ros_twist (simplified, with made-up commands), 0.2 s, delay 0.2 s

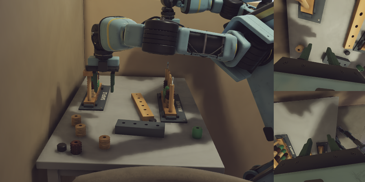R 606 -20 221, 0 1 -100, -65 -76 -1, 50. L 503 492 120, 0 0 -100, -75 -66 0, 50. Base. Camera -374 1301 504, 63 -71 -31, -74 -67 3

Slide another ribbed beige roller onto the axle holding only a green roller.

right_twist: {linear: {x: 0.000, y: 0.000, z: 0.000}, angular: {x: 0.00, y: 0.00, z: 0.00}}
right_gripper: {position: 0.050}
left_twist: {linear: {x: 0.032, y: 0.192, z: -0.095}, angular: {x: 0.00, y: 0.00, z: 0.00}}
left_gripper: {position: 0.050}
cmd_vel: {linear: {x: 0.000, y: 0.000}, angular: {z: 0.00}}
